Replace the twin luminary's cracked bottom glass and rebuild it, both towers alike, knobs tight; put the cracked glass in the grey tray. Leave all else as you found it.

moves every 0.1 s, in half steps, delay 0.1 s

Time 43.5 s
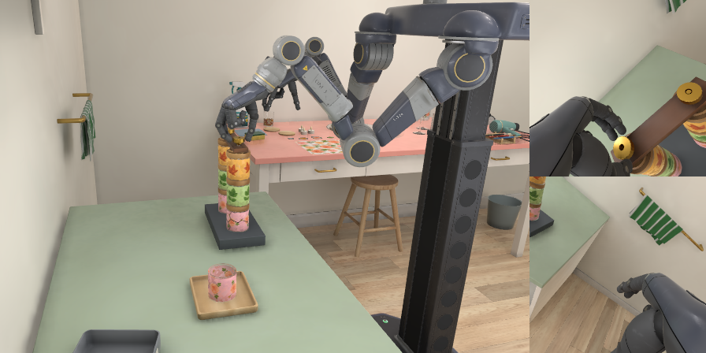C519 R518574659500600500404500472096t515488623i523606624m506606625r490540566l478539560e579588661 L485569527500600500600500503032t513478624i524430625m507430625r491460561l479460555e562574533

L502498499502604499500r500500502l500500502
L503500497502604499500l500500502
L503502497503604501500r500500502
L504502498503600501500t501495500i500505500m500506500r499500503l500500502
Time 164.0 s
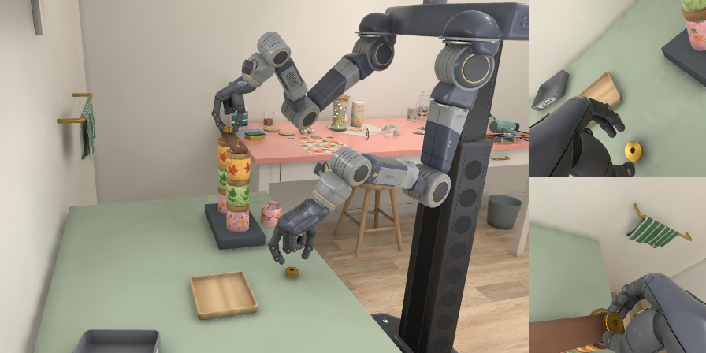C519 R477570556499600500408499539022t516528625i524564626m507565625r490543556l478542551e532567600 L518625481500600500597500525041t515481624i524425625m506425625r490459566l478461560e605597526

R502500504500526500500e534498447
R502498504500544500500e543482426
R502498504500568500500e552460402
R502500504502572499500t501509498i500496499m499496499e546442407
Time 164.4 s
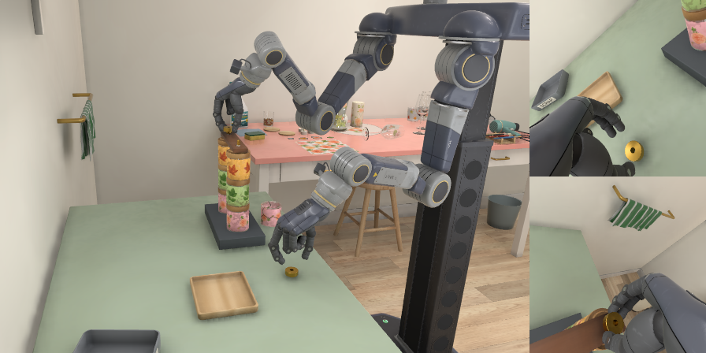C519 R477570556500600499421500561022t516528625i524564626m507565625r490543556l478542551e541566584 L519625481500600500597500525041t515481624i524425625m506425625r490459566l478461560e605597526

R503500503503548501500t500503500i500499500m500499500e526454443
R503498501501512502500t500499500i500501500m500501500e517480473
R503498501500458500500t500497500i499502500m500502500e540518486
R502496504500412500500t500496500i499503500m500503500e551548503
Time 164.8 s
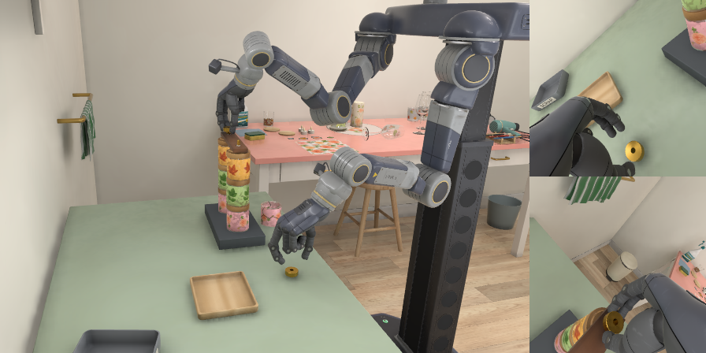C519 R478570555500600500446500584024t516528625i524565626m507567626r490543556l478542551e549558571 L518625481500600500597500525041t515481624i524425625m506425625r490459566l478461560e605597526

R502494506501392502500t500495500i500504500m500504500
R500492504499388503500i500505499m500504499r500498504l500499504
R500496504498390501500t499498500m500502500r500499504l500499503
R500498504500390500500i500501500r500499507l501498506
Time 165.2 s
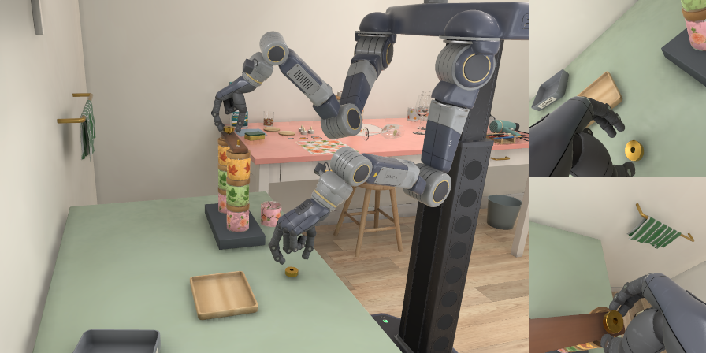C519 R478569555500600500403500525033t516523625i524571626m507571625r490542557l478541552e557569574 L519625481500600500597500525041t515481624i524425625m506425625r490459566l478461560e605597526

R500498504501390502500r500499505l501499504
R502496504499390503500i500499500r500499505l500500503
R501498502498390501500r500500502l500500502
R501498502497390499500t500507500i500494500m500494500r500500502
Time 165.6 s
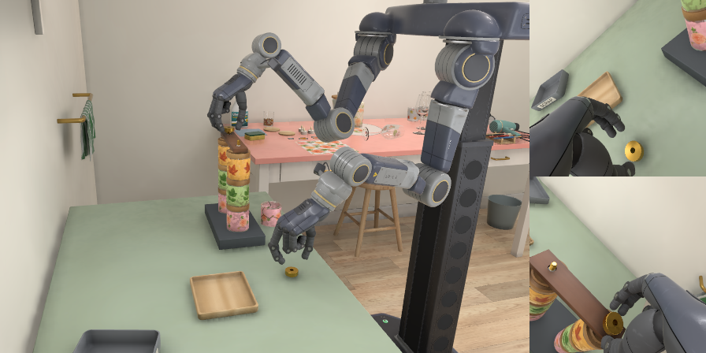C519 R478569556500600501416500445035t515522625i524572626m507572626r490540564l478540558e552572581 L518625481500600500597500525041t515481624i524425625m506425625r490459566l478461560e605597526

R502500504499390498500i500495500
R502500504500394500500t500506500i500495500m500494500
R502500504498410501500t500501500i500494500m500495500
R501500502498428501500t500506498i500498499m500498498r500500499
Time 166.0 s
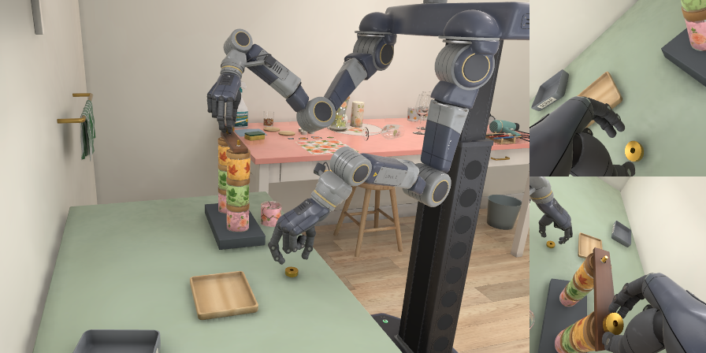C519 R478569556500600501483501401025t516527625i524566625m507566626r490540566l478539559e538564586 L518625481500600500597500525041t515481624i524425625m506425625r490459566l478461560e605597526

R500500500500436500500t499511497i499497499m500496498r500500497l501500498e449468543
R501502502499488498500t499516495i499496498m499495497e474506546
R502502504499558498500i499497499m499496499r500500497l501500497
R503500501500598500500t499514496i499495499m500495498r500500497
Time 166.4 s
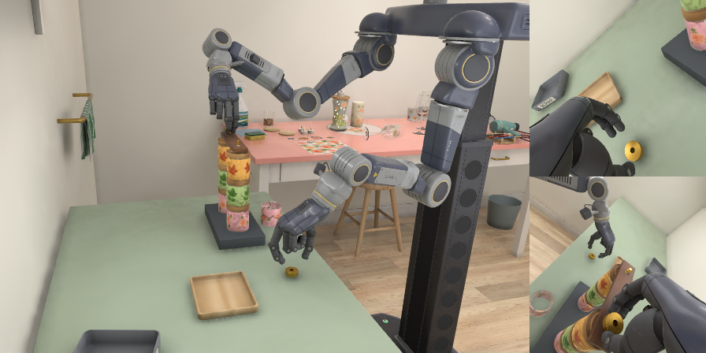C519 R478570556500600500521500402022t517528624i524564625m506565625r490540564l479539558e530560594 L518625481500600500597500525041t515481624i524425625m506425625r490459566l478461560e605597526

R502500499500610500500m500493498r500500497l501500498
R500500500500612500500r500500497l500500498
R500500500500610500500r500500497l500500498
R501500502500608500500
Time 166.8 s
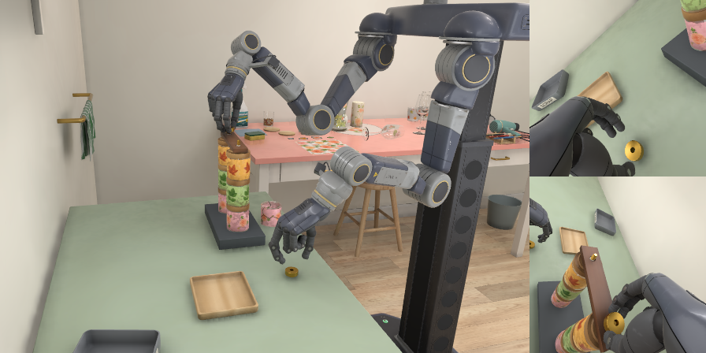C519 R478570556500600500446500416022t515528624i523564625m506566625r490540561l479539555e542572591 L519625481500600500597500525041t515481624i524425625m506425625r490459566l478461560e605597526

R501500502500608500500r500501497l500501498
R501500502502608499500
R502500504502608499500e520482459
R502500504500608500500t502513497r500501499l500501499
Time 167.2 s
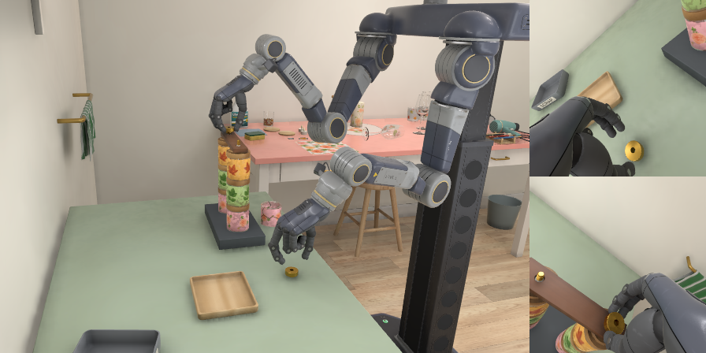C519 R478570555500600500402500482022t515529624i523564625m506566625r490541557l479540552e549575586 L519625481500600500597500525041t515481624i524425625m506425625r490459566l478461560e605597525

R502500504501610502500
R502500506502610499500e497440445
R500500506502608499500t501511497m500494498r499501499e502418432
R502500506500580500500t500505499i500498499m500497499e505428446
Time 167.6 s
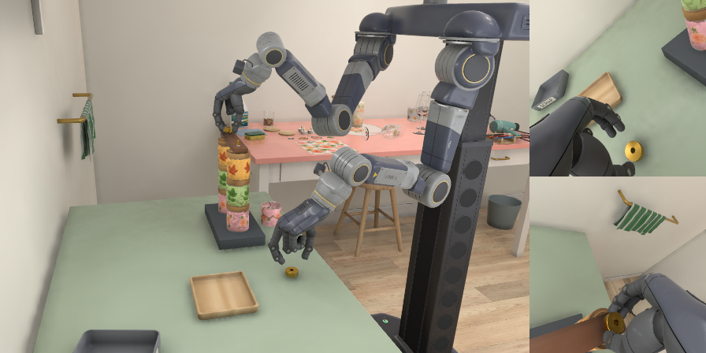C519 R477570555500600500414500552022t515529624i523564625m506566625r490542557l478541551e551566575 L518625481500600500597500525041t515481624i524425625m506425625r490459566l478461560e605597526

R504500505501538502500t499500500i500501500m500501500r500499500
R503498503500480500500t499498500i500502500m500502500r501499501e528500484
R503498503499426498500t499497500i500503500m500503500e549534493
R504496505500398500500t499496500i500504500m500504500
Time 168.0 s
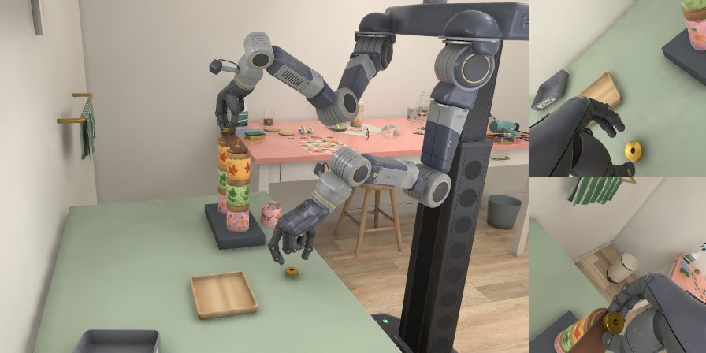C519 R477570555500600500440500580025t516527625i524566625m506567625r490541557l478541551e554557567 L518625481500600500597499525041t515481624i524425625m506425625r490459566l478461560e605597526

R502494506501390502500t500496500i500504500m500504500r500499502l500499501
R499494503499390503500m500502500r499499506l500499503
R497498503498390501500l500499503
R500498504500390500500l501499506
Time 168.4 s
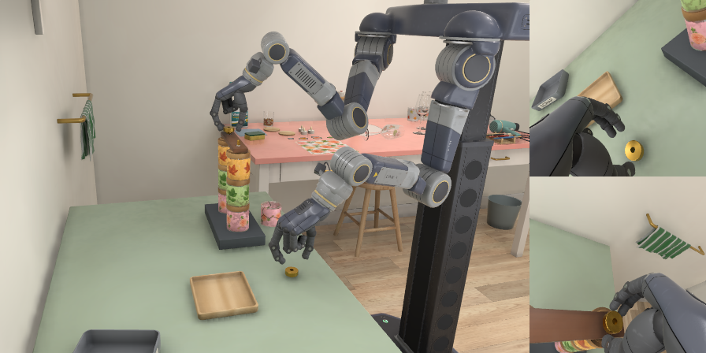C519 R478569555500600500401500513034t515523625i524571625m507571625r491540559l478540553e560568571 L519625481500600500597500525041t515481624i524425625m506425625r490459566l478461560e605597526

R502498504500390500500r500500502e464496517
R502498504500390500500r500500502l501499504
R502498504498390501500r500500502
R501500502498390501500r500500502l500500501
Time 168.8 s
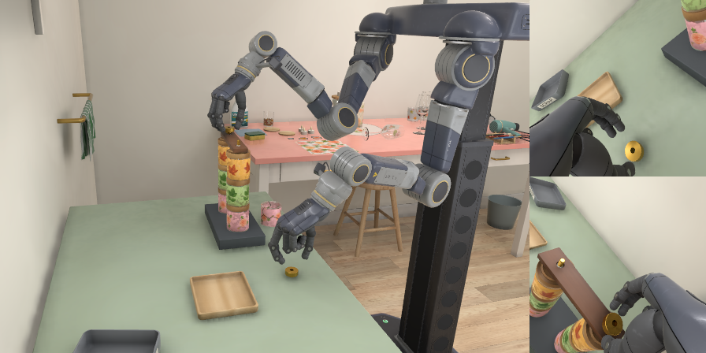C519 R478569555500600501424500435034t515522624i524571625m507571625r490540564l479539559e553568576 L518625481500600500597500525041t515481624i524425625m506425625r490459566l478461560e605597526

R501502502499390498500t500502500i500498500m500498500
R502502504499408498500t500505500i500495500m500495500
R503500503498436501500t500505500i500495500m500495500
R503500503500450500500t500505500i500495500m500495500e464480528
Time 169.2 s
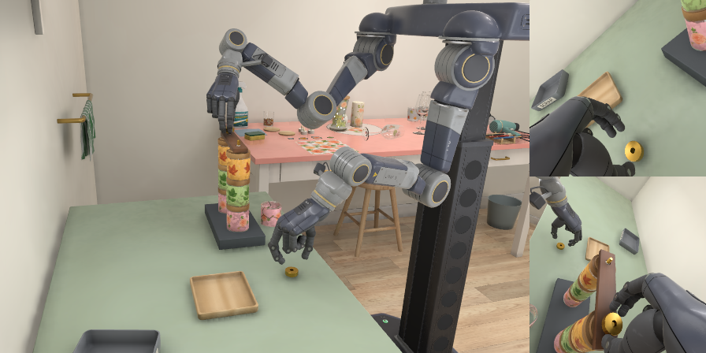C519 R477570556500600500492500400030t515524625i524569625m506569625r490540566l479539560e538561582 L518625481500600500597500525041t515481624i524425625m506425625r490459566l478461560e605597526

R503498501500454500500t500499500i500495500m500495500e453492559
R503502501500458500500t500504499i500499499m500499499e450496573
R502504504499474498500t500509498i499498499m500498499r500501498l500500498
Rt501514496i499496498m500496498r500500497l501500497
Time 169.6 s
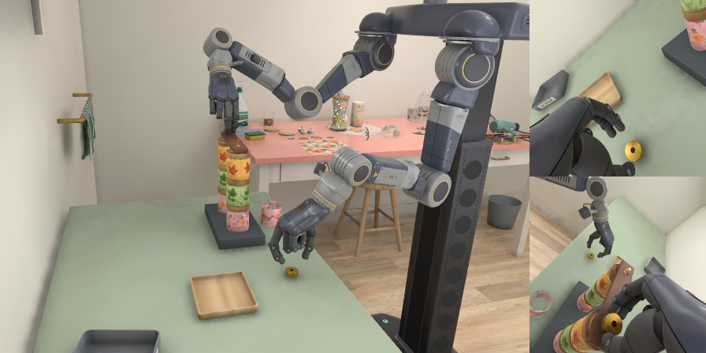C519 R478570555499600500528500404025t515525625i524565625m506565625r490540566l479539560e529558593 L519625481500600500597500525041t515481624i524425625m506425625r490459566l478461560e605597526

Ri499494499r500500497
R504500500500500500500t500507498i499496499m500496498r500500497l501501497
R504500500500504500500r500500497
R503500501500540500500r500500497l500500498
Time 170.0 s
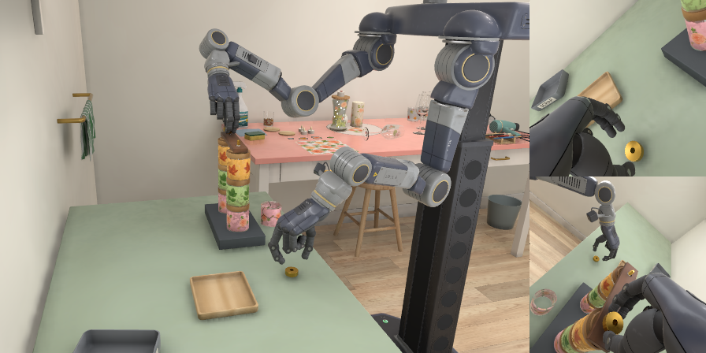C519 R477570556500600500531500405023t516528624i524566625m506565625r490540562l479539556e528558594 L518625481500600500597500525041t515481624i524425625m506425625r490459566l478461560e606597526

R503500501500584500500t500509498i500496499r500500497l500500498
R503500503500604500500m500497499l500500498
R503500501500608500500t502510498m500496499r500501497l500501498
R503500501500608500500t503511498i499495499m499494499l500501498
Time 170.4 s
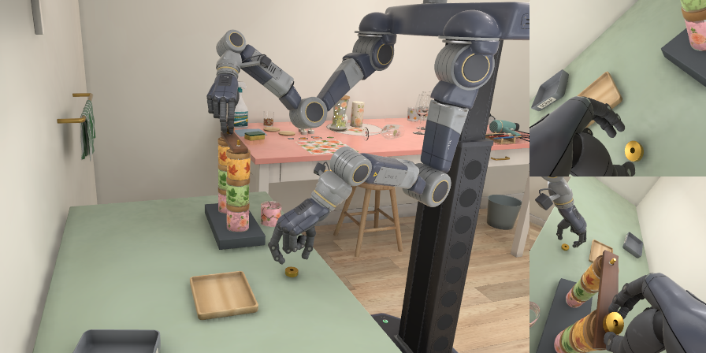C519 R478570556500600500480500402023t513528624i524565625m507566625r490540559l479540553e537567592 L519625481500600500597500525041t515481624i524425625m506425625r490459566l478461560e606597526

R503500501500608500500
R503500501502608499500i499494499m500494498r500501499l500501499
R503500501502608499500t503510497
R503500501502608499500r499502499
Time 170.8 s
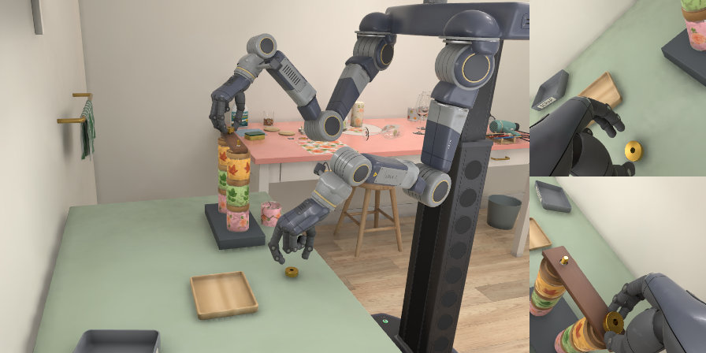C519 R478570556500600500415500448022t514529624i524566625m506565625r490541557l478541551e548575588 L519625481500600500597500525041t515481624i524425625m506425625r490459566l478461560e605597526

R503500501502608499500
R502500499502608499500
R503500501502608499500
R501498502502608499500e497436441
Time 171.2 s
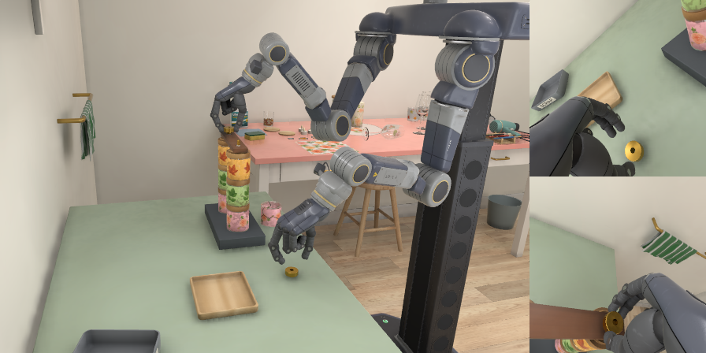C519 R478570556500600499404500527022t514528624i524566625m506565625r490543556l478542551e551571581 L518625481500600500597500525041t515481624i524425625m506425625r490459566l478461560e605597526

R501498502502604499500t502509498i499495498m500496498e506418430
R503498501501572502500t501504500i499499500m500499500e506432448
R503498501501530502500t501500500i500501500m500501500
R503496501500470500500t500498500i500502500m500502500e532506484
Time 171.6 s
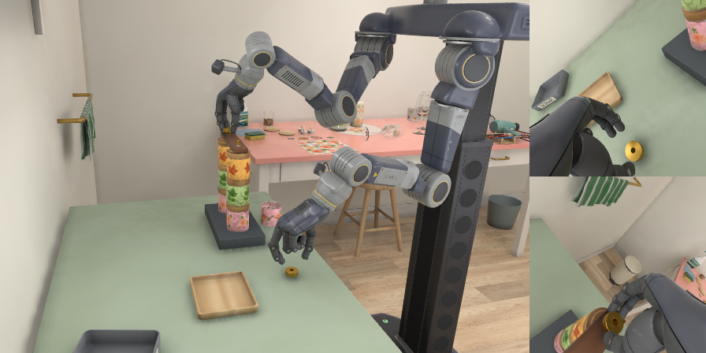C519 R478570556500600500445500583023t514528624i524566625m507565625r490543556l478542551e552557569 L518625480500600500597500525041t515481624i524425625m506425625r490459566l478461560e605597526

R502496504499418498500t500497500i500503500m500503500
R503496503500394500500t500496500i500504500m500503500e541556515
R502494504501390502500t500498500m500503500
R502496504501390502500t501498500i500502500r500499502l500500503
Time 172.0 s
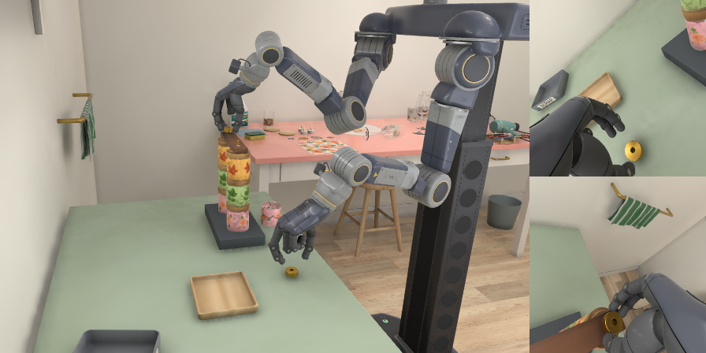C519 R478570555501600500413501549030t514525624i524569626m507569625r490543556l478542551e559564569 L519625481500600500597500525041t515481624i524425625m506425625r490459566l478461560e605597526

R500498504500390500500r500498506l500499504
R502498504500390500500r500499504l501497504
R502498504498390501500t500499500r501497504l501498504
R501500502498390501500r501498504l500500503
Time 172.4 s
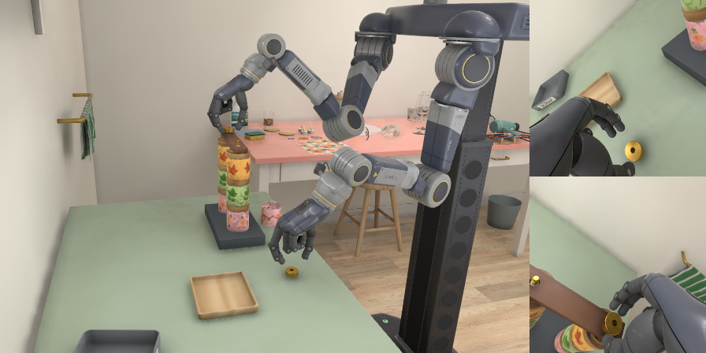C519 R478569556500600500405500468033t515523624i524571626m507571625r490541560l478540555e557569574 L518625481500600500597500525041t515481624i524425625m506425625r490459566l478461560e605597526

R501500502500390500500t500503500i499496500m500497500r500500505l500500504e439470519
R503502503500388500500t500504500i499494500m500495500
R503500503499392498500i500494500
R502500504499414498500t500499500i500494500m500495500l501500500
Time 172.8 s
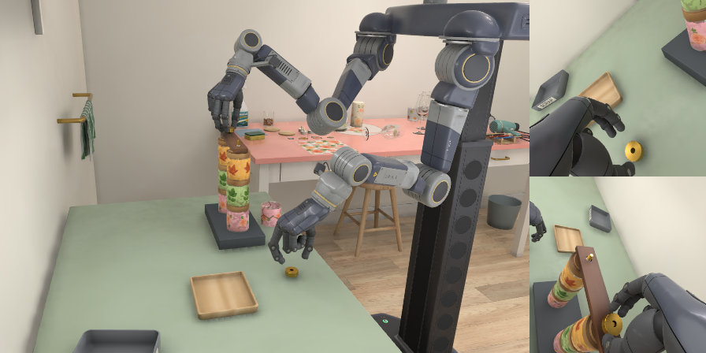C519 R478569555499600500461500408029t515525624i524568626m507568625r490540566l478539560e545564579 L518625481500600500597500525041t515481624i524425625m506425625r490459566l478461560e605597526

R502500504499440498500i500498500m500498500
R503500501500454500500t500504499i499497499e463484531
R503500501501456502500t501510498i499496498m500497498r500500497l500500497e455498562
R502502506500466500500t501513497i499494498m499495498e457504572
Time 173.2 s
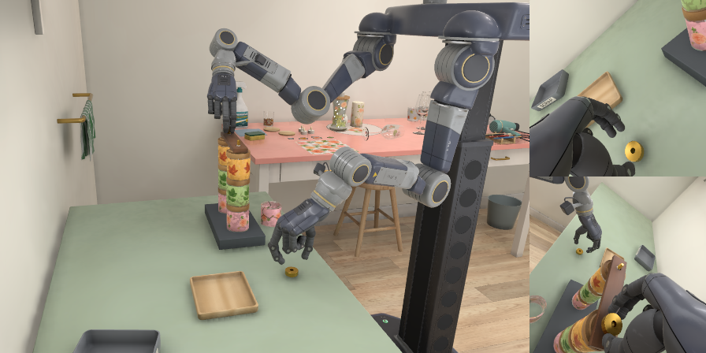C519 R477569555500600500512500401026t515525624i524564626m507565625r490540566l479539560e534558585 L518625481500600500597500525041t515481624i524425625m506425625r490459566l478461560e605597526

R502504504499520498500r500500497l501500497
R503502501499578498500i499493498m500495498r500500497l501501498
R503502501500606500500t499510498l501501498
R503502501500612500500t500510498r500500497l500500498
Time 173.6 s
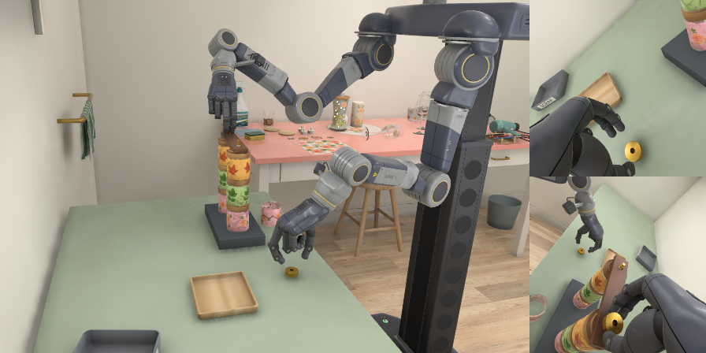C519 R478570556500600500500500400022t515528624i524564625m506565625r490540562l479540556e533564593 L518625481500600500597500525041t515481624i524425625m506425625r490459566l478461560e605597526

R501502502500612500500i499494499r500500497l500500498
R502502504500610500500
R502502504500610500500t503511498i499495499r500501497l500501498
R502502504500612500500
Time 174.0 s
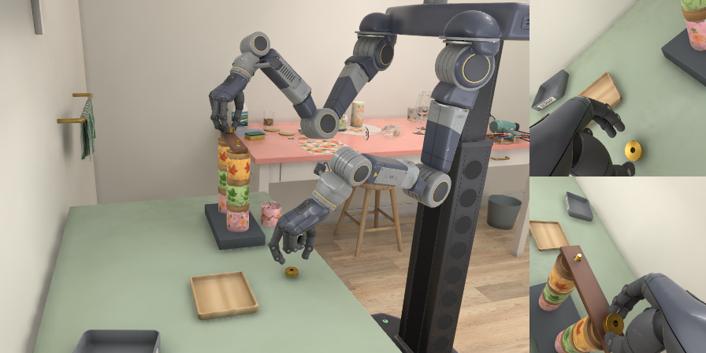C519 R478570555500600500427500432022t513528624i523563625m507565625r490540559l479540554e545574590 L519625481500600500597500525041t515481624i524425625m506425625r490459566l478461560e605597526

R502502504501612502500
R502502504501610502500m499494498r500501499l500501499
R502502504500610500500
R502502504500612500500e500452448
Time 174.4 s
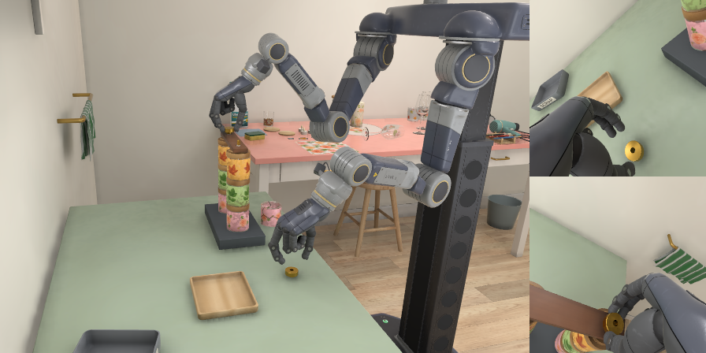C519 R477570555500600500400500507022t514528624i523564625m506565625r490541557l478541552e550573583 L519625481500600500597500525041t515481624i524425625m506425625r490459566l478461560e605597526

R502500506501612502500i499494498m500494498r499501499l500500499e503434436
R504500505503606501500t502508498i499496499m500496499e509420433
R505500502503570501500t500503500i500499500m500499500r500501500l501500500e506436452
Rt499500500i500501500m500501500r501499501l500500501e511470474
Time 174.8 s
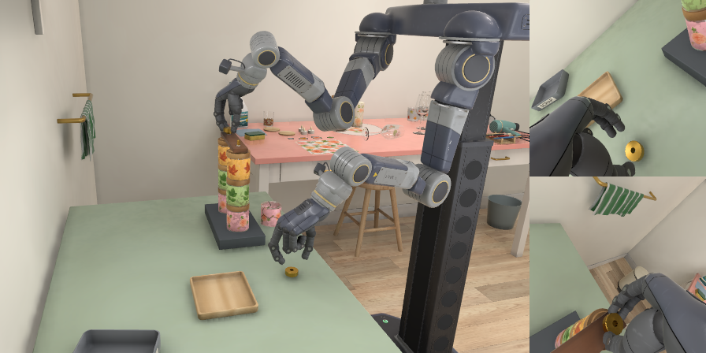C519 R477570556500600500437500578022t515527624i523563625m506565625r490542556l478542551e551560570 L518625480500600500597500525041t515481624i524425625m506425625r490459566l478461560e605597526

R505500502500464500500t500498500i500502500m500502500e537512485
R503498503500414500500t500497500i500503500m500503500
R504494505500394500500t500496500i500504500m500504500e540556518
R502494504498390501500
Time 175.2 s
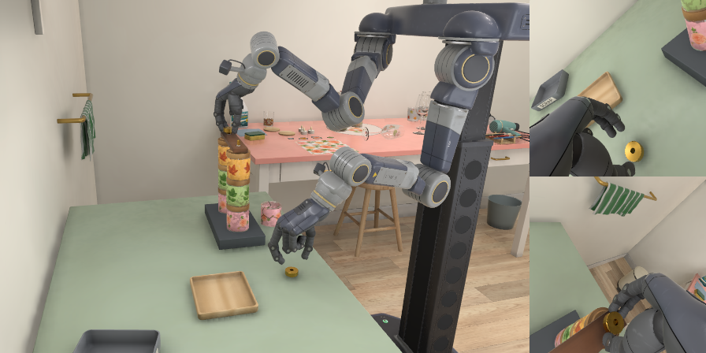C519 R478570555501600500423500564027t515525624i524567626m506568625r491541557l478542552e558561568 L518625481500600500597500525041t515481624i524425625m506425625r490459566l478461560e605597526

R502496504498390501500m500501500
R500498504501390502500i500502500r500500502l500500501
R502498504501390502500m500501500r499499504l501498504
R502500504500390500500l501499503
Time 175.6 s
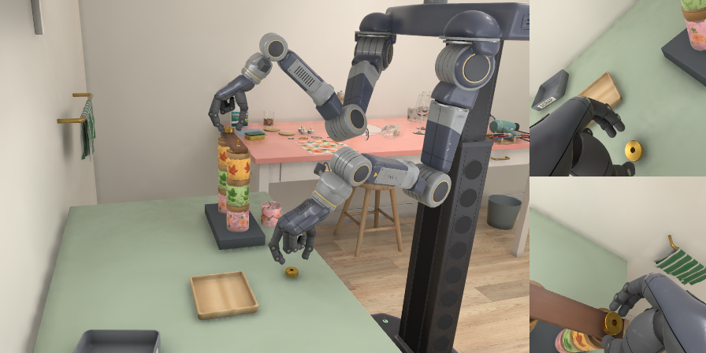C519 R478569555500600500401500485033t515523624i524570626m506570625r491541557l478542552e559569573 L519625481500600500597500525041t515481624i524425625m506425625r490459566l478461560e605597526

R502498504500390500500r500499506l500499502
R501498502498390501500r500500504l501498503e439470519
R503500501497390499500r500500504l501499504
R503502501499394498500t500505500i500495500m500496500l501499504
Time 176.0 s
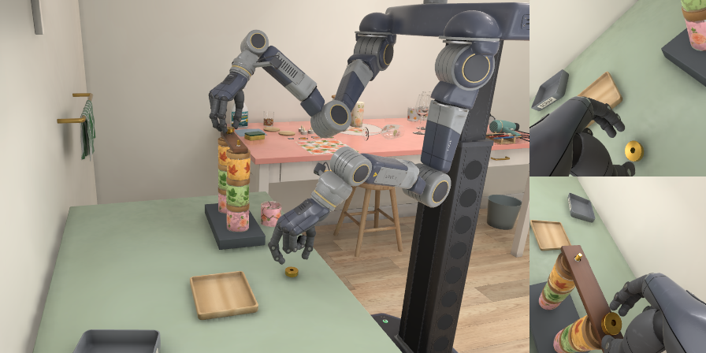C519 R477569556499600500444500417034t515522624i524571626m506571625r490540564l478540556e548566578 L518625481500600500597500525041t515481624i524425625m506425625r490459566l478461560e605597526

R503502503500418500500i500494500m500491500l500500502
R503502503500442500500t500505500i500494500m500496500r500500501
R503500501500452500500t500499500i500495500m500495500e461486536
R502498499500456500500t500503499i500498499m500499499e450496567
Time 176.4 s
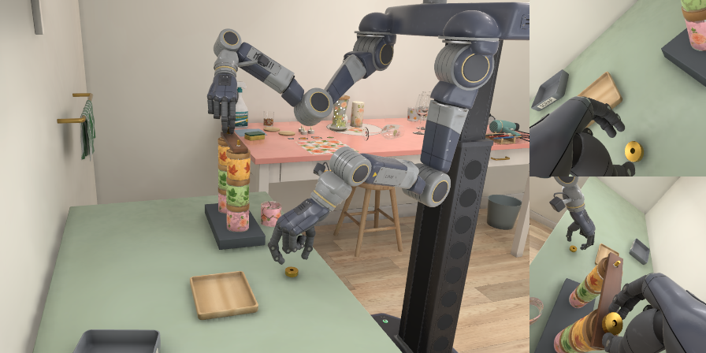C519 R478570556500600500504500400025t515526625i524566626m506565625r490540566l479539559e537559583 L518625481500600500597500525041t515481624i524425625m506425625r490459566l478461560e605597526

R502502504499460498500t501509498i499497499m500497499r500500498l500501498e453496569
R502504506499478498500t501515496i499496498m500497498r500500497l501500497
Rt501513497i499494499m500496499r500500497l501500497
R504500500500500500500i499493498r500500497l501501497
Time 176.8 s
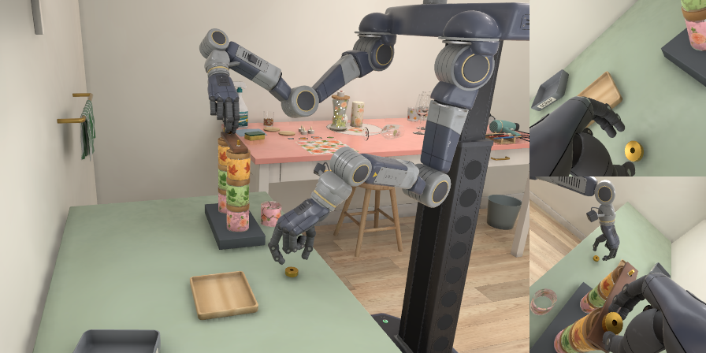C519 R477570556500600500531500405023t515528624i524566625m506565625r490540564l479539558e528558594 L518625481500600500597500525041t515481624i524425625m506425625r490459566l478461560e605597526

Rr500500497l501500498
R503500501500510500500m500495498r500500497l500500498
R503500501500550500500r500500497l500500498
R503500501500590500500
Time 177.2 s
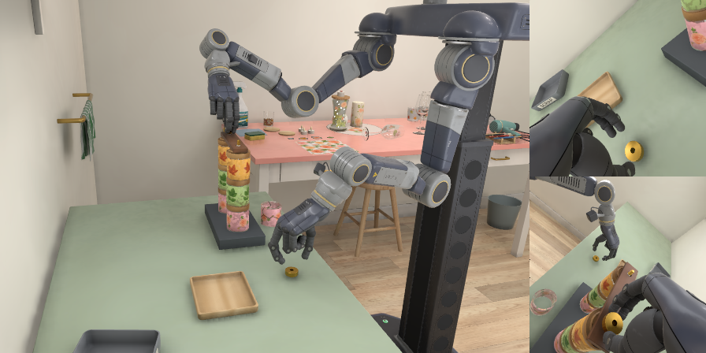C519 R477570556500600500529500404022t515528624i523565625m506564625r490540561l479539555e529558594 L518625481500600500597500525041t515481624i524425625m506425625r490459566l478461560e605597526

R503500503500606500500r500501497l500501498
R503500501500608500500
R503500501500608500500
R503500501500608500500r499501499l500501499
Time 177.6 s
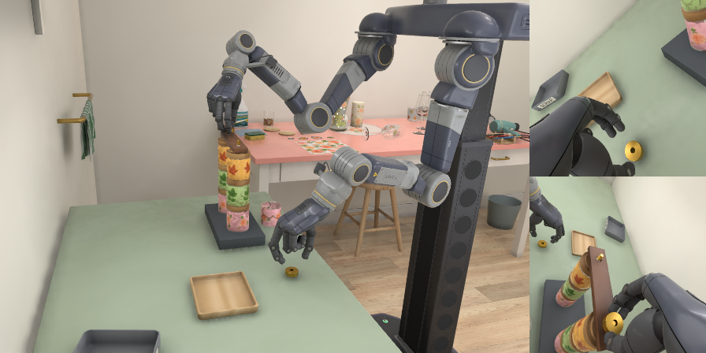C519 R478570556500600500457500410022t513528624i523565625m506564625r490541558l479540552e540571591 L519625481500600500597500525041t515481624i524425625m506425625r490459566l478461560e605597526

R503500501500608500500
R503500501500610500500
R503500501503610501500t503511497r500501499
R503500501503608501500
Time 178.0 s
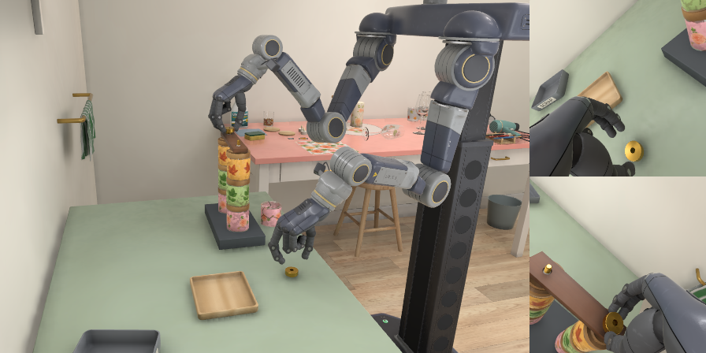C519 R478570556500600499405500470022t514528624i524565625m506565625r490541557l478541551e549575587 L518625481500600500597500525041t515481624i524425625m506425625r490459566l478461560e605597526

R503500501502608499500
R503500501502610499500
R502500504502610499500e500430437
R502498504500600500500t502507499i499495499m500497499e508418432
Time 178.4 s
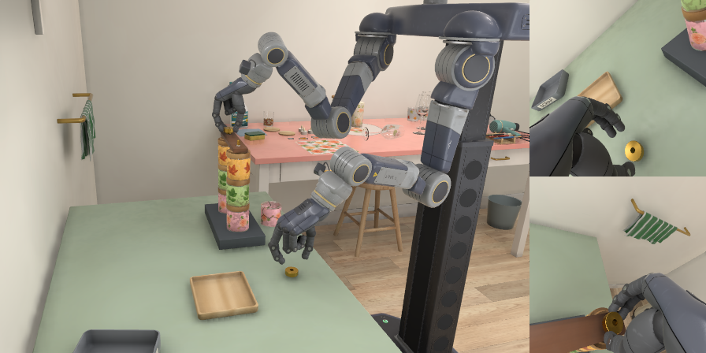C519 R478570556500600500413500550022t514528624i524565625m506564625r490542556l478541551e550568578 L518625481500600500597500525041t515481624i524425625m506425625r490459566l478461560e605597526

R503498501501564502500t500503500i500499500m500499500e507438454
R503498501501518502500t499500500i500501500m500502500e511474476
R503498501500458500500t500498500i500502500m500502500e538514486
R503496501500410500500t501497500i500504500m500504500
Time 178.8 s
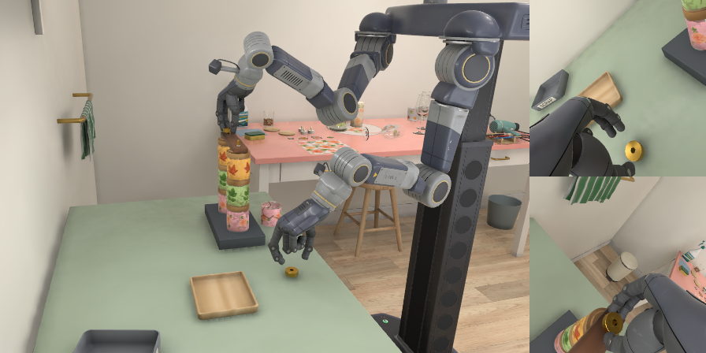C519 R478570556500600500446500584024t513527624i524566625m506565625r490542556l478541551e553556567 L518625481500600500597500525041t515481624i524425625m506425625r490459566l478461560e605597526

R503494503500392500500t500497500e536556519
R502494504500390500500t500498500i500502500m500502500
R500496504501390502500t500498500i500502500m500502500r500498503l501498502
R500498504501390502500t501499500r500498506l500498505
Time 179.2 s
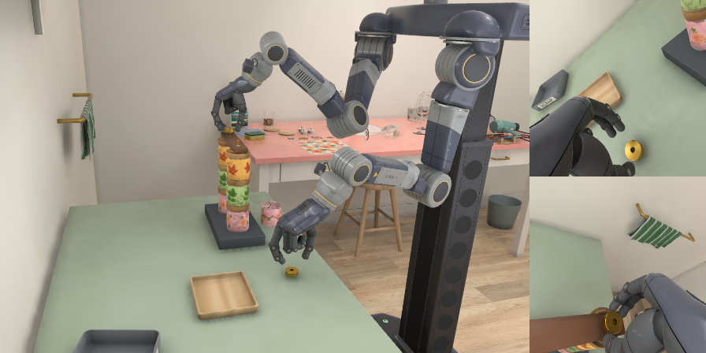C519 R478569555501600500403501525031t514524624i524570625m506569625r490542556l478541551e560566570 L519625481500600500597500525041t515481624i524425625m506425625r490459566l478461560e605597526

R502500504500390500500t501499500r500500505l500498505
R502500504500390500500t501499500m500501500r500500503l500500502
R503498501500390500500r500500502l501500502e445478519
R503498501499390498500t500505500i500495500m500496500r500499504l501500504
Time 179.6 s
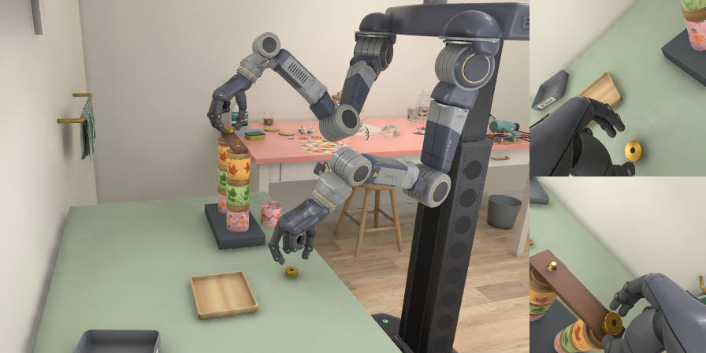C519 R478569556500600501416500445033t515523624i524571626m506571625r490541562l478539556e555569576 L518625481500600500597500525041t515481624i524425625m506425625r490459566l478461560e605597526

R501500502499390498500t500504500m500494500r500500504
R502502504497396499500t500504500i500494500m500496500l500500502
R502502504497418499500t500499500i500494500m500496500
R503502503500442500500t500501500i500499500m500501500
